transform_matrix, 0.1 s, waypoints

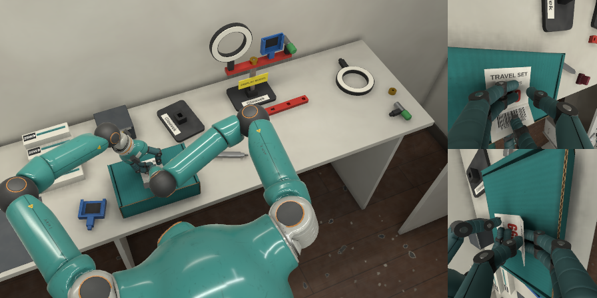R 451 2 97, 60 -1 -80, -80 3 -60, 0, tips 0 -6 145, 12 7 146, -12 7 146. L 510 -10 96, -1 -47 -88, -4 -88 47, 11, tips 0 15 146, 12 -14 147, -12 -13 147. Base. Camera -327 101 1307, 54 -23 -81, -39 -92 0
right matrix: -0.031 -0.797 0.603 0.451 -0.999 0.031 -0.011 0.002 -0.010 -0.603 -0.798 0.097; gripper: 0.000; thumb: 0.000 -0.006 0.145; index: 0.012 0.007 0.146; middle: -0.012 0.007 0.146
left matrix: 0.999 -0.042 -0.009 0.510 -0.041 -0.883 -0.468 -0.010 0.012 0.468 -0.884 0.096; gripper: 0.011; thumb: 0.000 0.015 0.146; index: 0.012 -0.014 0.147; middle: -0.012 -0.013 0.147
base: 0.000 0.000 0.000

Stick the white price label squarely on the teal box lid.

right matrix: -0.030 -0.796 0.604 0.451 -1.000 0.030 -0.011 0.003 -0.009 -0.604 -0.797 0.098; thumb: 0.000 0.001 0.141; index: 0.012 0.003 0.144; middle: -0.012 0.003 0.144
left matrix: 0.999 -0.045 -0.016 0.511 -0.047 -0.883 -0.468 -0.009 0.007 0.468 -0.884 0.091; gripper: 0.012; thumb: 0.000 0.016 0.145; middle: -0.012 -0.014 0.147
